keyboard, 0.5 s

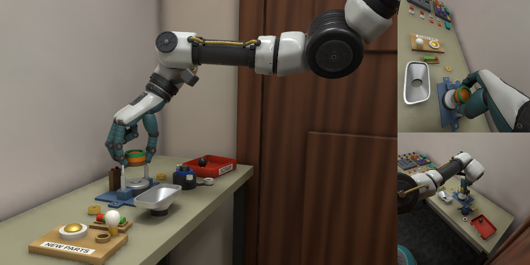R -131 204 811, 0 100 1, -91 0 -42, 35, tips 15 22 124, 24 72 126, 6 72 125, -10 42 57, -22 42 51. Base. Camera 284, 0 18 98, 100 0 0

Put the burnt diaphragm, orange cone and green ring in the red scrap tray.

> d19 r35 w21 e16 x14
